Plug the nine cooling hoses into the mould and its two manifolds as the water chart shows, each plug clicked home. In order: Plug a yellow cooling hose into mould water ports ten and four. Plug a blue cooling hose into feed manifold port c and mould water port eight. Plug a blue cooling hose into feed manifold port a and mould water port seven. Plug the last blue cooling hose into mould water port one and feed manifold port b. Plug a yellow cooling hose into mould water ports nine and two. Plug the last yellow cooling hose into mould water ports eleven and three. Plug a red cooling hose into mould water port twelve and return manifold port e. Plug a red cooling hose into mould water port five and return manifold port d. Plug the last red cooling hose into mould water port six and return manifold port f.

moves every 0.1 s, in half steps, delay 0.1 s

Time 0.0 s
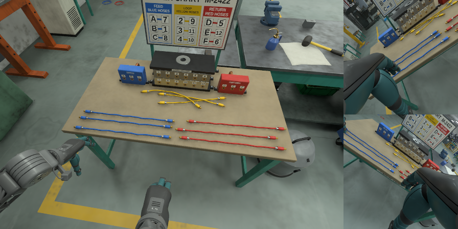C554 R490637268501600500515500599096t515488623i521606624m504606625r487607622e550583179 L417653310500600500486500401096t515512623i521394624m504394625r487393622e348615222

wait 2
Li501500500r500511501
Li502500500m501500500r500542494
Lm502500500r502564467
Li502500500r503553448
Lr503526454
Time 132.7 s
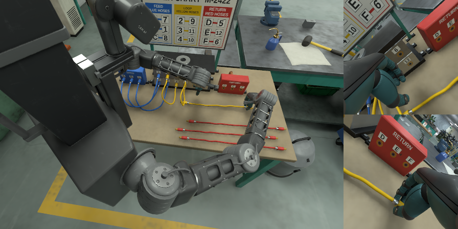C554 R618695403507600501515498599011t515531625i524556625m507558626r490542556e562643306 L539678420493600504482502402028t515475624i524432625m507432625r490460566e452620425

R565500459500510500500 L500536500
R547500468498508499500 L500524500
R522500484 L500512500
hold
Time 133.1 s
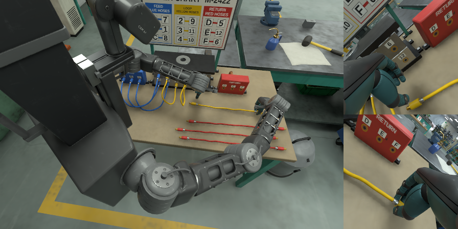C554 R629695395507600500521498598011t515531625i524556625m507558626r490542556e563641306 L539685420493600504482503402028t515475624i524432625m507432625r490460566e452624424

hold
Rt500516496r500501500 L500500500
hold
R500500503
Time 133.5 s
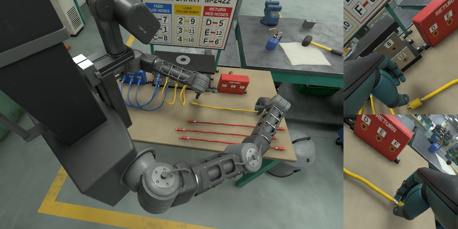C554 R630695395507600500522499598011t515530625i524555625m507558626r490543556e563641306 L539685420493600504482503402028t515475624i524432625m507432625r490460566e452625424

hold
hold
hold
hold
L499532489500504500500
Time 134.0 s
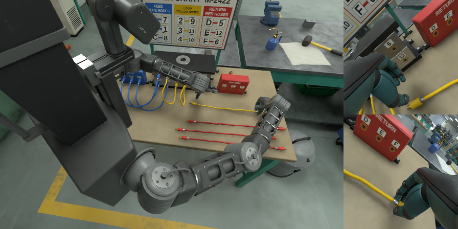C554 R630695396507600500521499598011t514530625i524555625m507558626r490543556e563641306 L539685420493600504482503402028t515475624i524432625m507432625r490460566e452625424

L500564477500506500500
L500578477500506500500e507532488
Rt502516495m499490495 L500568487e506524489
L499550494500502500500
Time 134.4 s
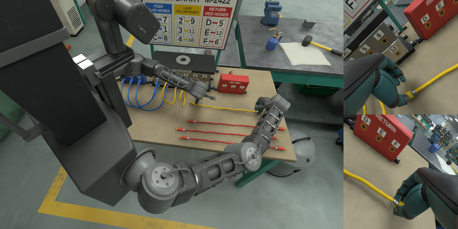C554 R630695395507600500522499598011t514530625i524555625m507558626r490543556e563641306 L539695417493600504478503402028t515475624i524432625m507432625r490460566e453630423

L498532499t500495500i500505500m500505500
L498516499
Li500505500
Lt501495500i500505500m500505500
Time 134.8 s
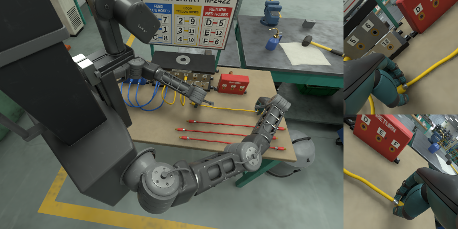C554 R630695396507600500522499598011t515530625i524555625m507557625r490543556e563641306 L539702416493600504477503403023t514473624i524435625m507435625r490460566e453632422

Lt501495500i500505500m500505500
Lt501494500i500505500m500505500
Lt501493500i500505500m500505500
Lt502492499i500505500m500505500
